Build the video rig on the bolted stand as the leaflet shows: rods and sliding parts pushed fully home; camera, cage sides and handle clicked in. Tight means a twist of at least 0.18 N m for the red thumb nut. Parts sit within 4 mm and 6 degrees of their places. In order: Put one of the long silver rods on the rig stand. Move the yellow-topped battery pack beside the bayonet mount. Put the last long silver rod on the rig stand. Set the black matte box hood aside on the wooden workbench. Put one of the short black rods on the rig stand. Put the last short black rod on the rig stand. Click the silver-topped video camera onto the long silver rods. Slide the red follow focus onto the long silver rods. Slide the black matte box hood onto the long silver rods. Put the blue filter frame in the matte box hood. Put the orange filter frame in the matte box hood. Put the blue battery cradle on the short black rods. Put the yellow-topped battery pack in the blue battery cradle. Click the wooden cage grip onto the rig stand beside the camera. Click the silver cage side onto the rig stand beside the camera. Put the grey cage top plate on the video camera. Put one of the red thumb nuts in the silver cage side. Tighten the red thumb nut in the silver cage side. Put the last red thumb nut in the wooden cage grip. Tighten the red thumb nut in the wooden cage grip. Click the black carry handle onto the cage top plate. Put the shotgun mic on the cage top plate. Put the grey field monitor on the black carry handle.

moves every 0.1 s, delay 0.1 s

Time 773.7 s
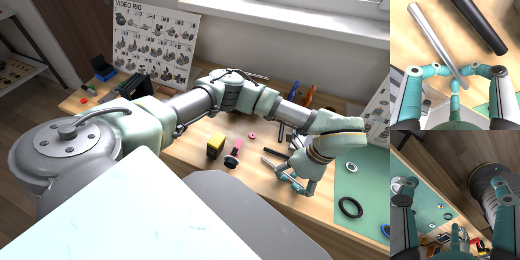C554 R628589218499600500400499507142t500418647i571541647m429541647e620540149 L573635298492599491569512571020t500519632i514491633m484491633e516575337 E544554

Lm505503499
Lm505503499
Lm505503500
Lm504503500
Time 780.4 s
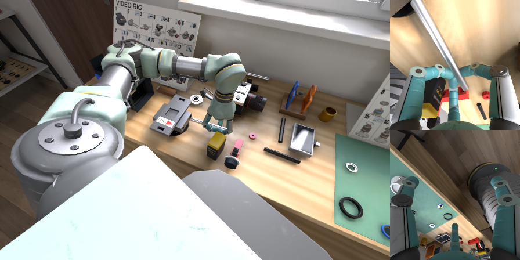C554 R629589217499600500400499507142t500418647i571541647m429541647e620540148 L520629343496599489534512593008t500519631i509494630m497494631e452568357 E544554

L494500503
L493499503
hold
hold
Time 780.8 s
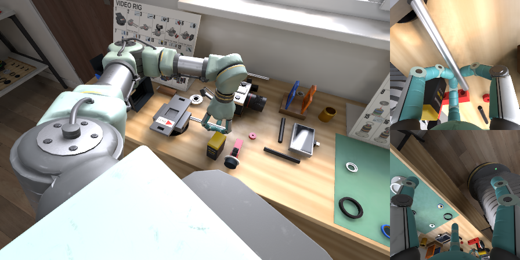C554 R629589217499600500400499507142t500418647i571541647m429541647e620540148 L518629344494599490534511593008t500519631i508494630m497494631e452567357 E544554

hold
hold
L501499498
L505499496
L506499496
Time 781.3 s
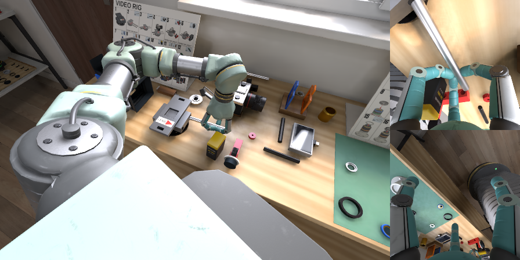C554 R628589218499600500400499507142t500418647i571541647m429541647e620540148 L518629344494599491534511593008t500519631i508494631m497494631e452567357 E544554

hold
Lt500482486
hold
hold
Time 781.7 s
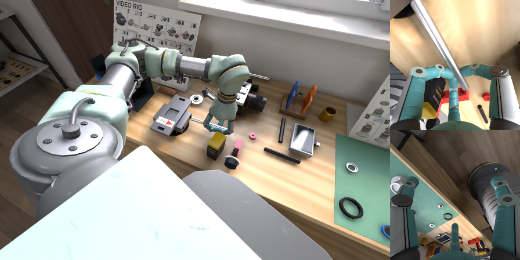C554 R629589217499600500400499507142t500418647i571541647m429541647e620540148 L520629343494599490534511593008t500519631i508494631m497494631e454568357 E544554

hold
L497499501500502500500
L495500502
L493500503500502500500
L492499503
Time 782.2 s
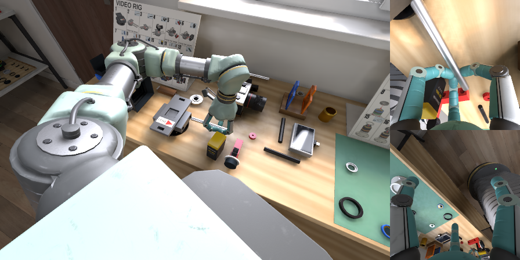C554 R629589217499600500400499507142t500418647i571541647m429541647e620540148 L519629343493599490535511593008t500519631i508494631m497494631e453567357 E544554

hold
hold
hold
hold
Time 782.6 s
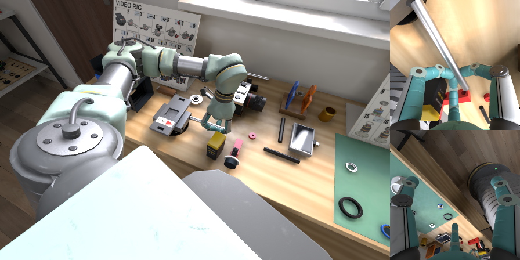C554 R629589218499600500400499507142t500418647i571541647m429541647e620540148 L518629344493599491536511592008t500519631i508494631m497494631e452567357 E544554

L502499499
L506499497m510517488
L506499496
hold
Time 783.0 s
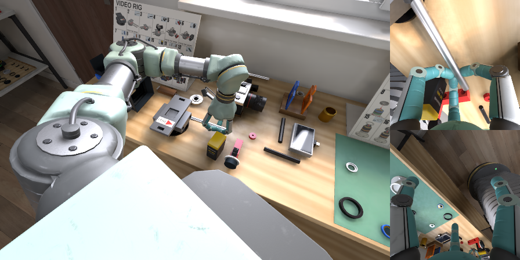C554 R629589217499600500400499507142t500418647i571541647m429541647e620540148 L520629343493599490536511593008t500519631i508494631m497494631e453567357 E544554

hold
hold
hold
L497500501
L495500503500501500500
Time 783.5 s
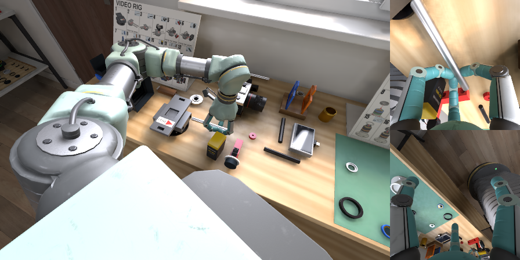C554 R629589217499600500400499507142t500418647i571541647m429541647e620540148 L520629343493599490536511593008t500519631i508494631m497494631e454568357 E544554

L493500504
L493499503
hold
hold
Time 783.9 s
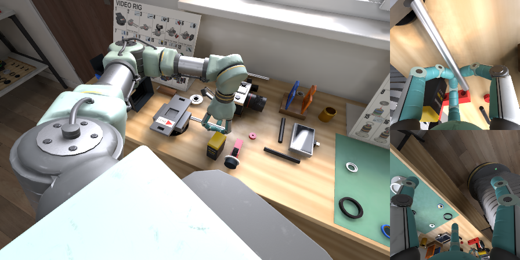C554 R629589217499600500400499507142t500418647i571541647m429541647e620540148 L518630344493599490537511592008t500519631i508494631m497494632e452567357 E544554

L497499501
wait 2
L502499498
L506498496t500482485m510517489
L506498496
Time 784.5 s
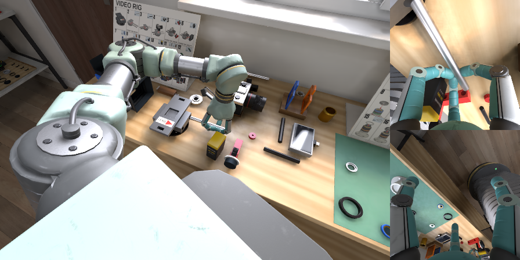C554 R629589217499600500400499507142t500418647i571541647m429541647e620540148 L519630344493599491537511592008t500519631i508494631m497494631e452567357 E544554

hold
hold
hold
hold
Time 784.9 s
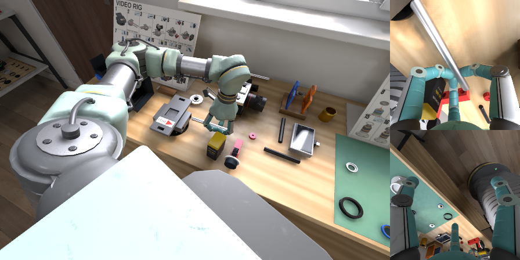C554 R629589217499600500400499507142t500418647i571541647m429541647e620540148 L520630343493599491537511592008t500518631i508494631m497494632e454567357 E544554

hold
L497499500
L495498501
L493498502
L492498502
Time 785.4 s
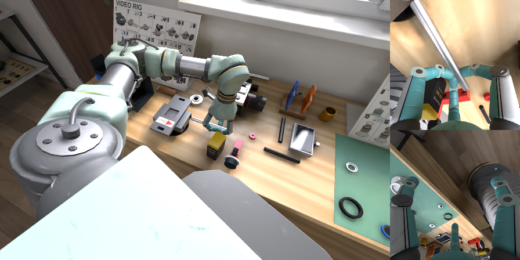C554 R629589217499600500400499507142t500418647i571541647m429541647e620540148 L519630343493599491537511592008t500518631i508494631m497494632e454567357 E544554

hold
hold
hold
hold
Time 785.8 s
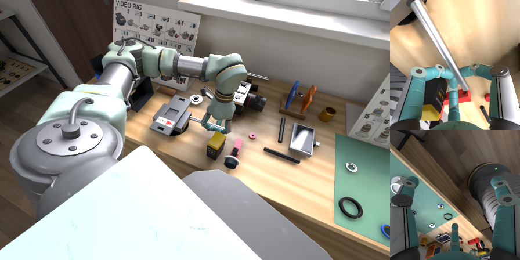C554 R629589218499600500400499507142t500418647i571541647m429541647e620540148 L518629344493599491537511592008t500518631i508494631m496494632e452567357 E544554

L502500499
L507500497
L507500497i485509485m509519489
hold
hold
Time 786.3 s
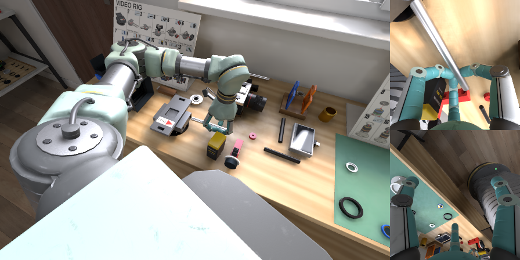C554 R629589217499600500400499507142t500418647i571541647m429541647e620540148 L520630343493599490537511592008t500518631i508494631m496494632e454567357 E544554

hold
hold
L499498499501501503500t500483487i485510484m510518488
L498498499502502506500
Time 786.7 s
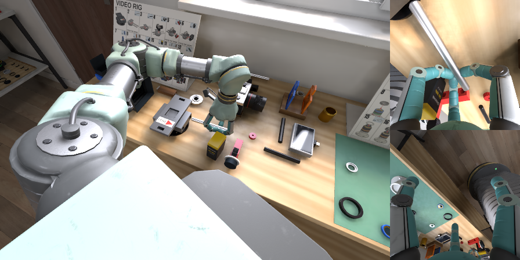C554 R629589217499600500400499507142t500418647i571541647m429541647e620540148 L520630343493599491537511592008t500518630i508494631m496494632e454568357 E544554

L497498500
L495499501502501503500
L494499502
L494499502
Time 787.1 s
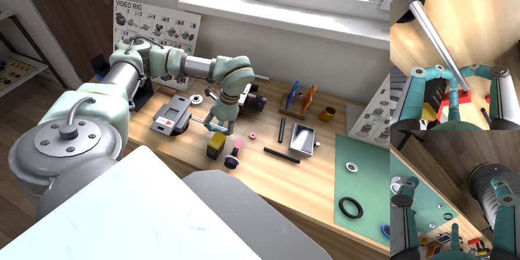C554 R629589217499600500400499507142t500418647i571541647m429541647e620540148 L519630343488599493538512592008t500518630i508494631m496494632e457566357 E544554

hold
hold
hold
L490498504
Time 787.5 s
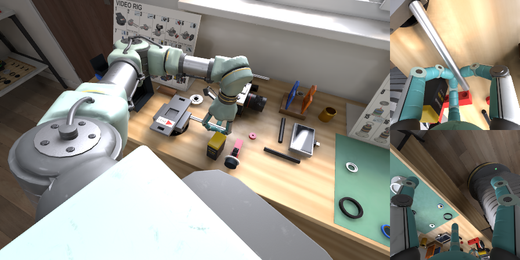C554 R629589217499600500400499507142t500418647i571541647m429541647e620540148 L518630344487599493538511592008t500518630i508494631m496494632e456566357 E544554

L481498508
L474499511
L473499511
L478499509m510519487
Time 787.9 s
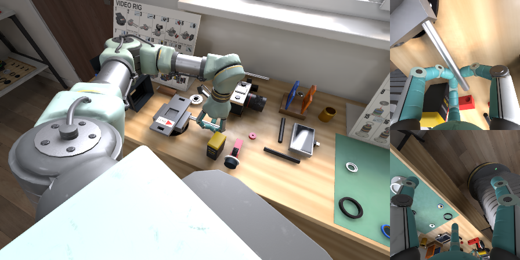C554 R629589217499600500400499507142t500418647i571541647m429541647e620540148 L512630347488599493538511592008t500518630i508494631m496494632e451565357 E544554

L483499507
L487500506
L489500505
L492500503
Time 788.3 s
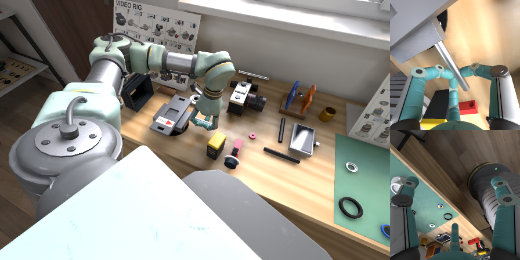C554 R629589218499600500400499507142t500418647i571541647m429541647e620540148 L507629349488599493538511592008t500518630i508494631m496494632e444564356 E544554

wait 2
L499499500t500487492i488508489m511512490
L499499499t500495497i496503496m503505497
Lt500501500i501500500m499500500
L499499499t500502500i502499500m498500500
